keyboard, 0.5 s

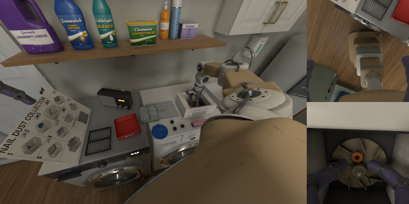R 308 574 572, 0 100 0, -18 0 98, 28, tips 0 -23 146, 0 22 147. L -341 159 119, 0 100 0, 71 0 71, 126, tips 0 75 146, 0 -74 147. Base. Head -45 44. Camera 645, 0 70 72, 100 0 0

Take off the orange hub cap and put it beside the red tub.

R> d1 f12 x10 thumb 0 6 -2 index 0 -9 -3
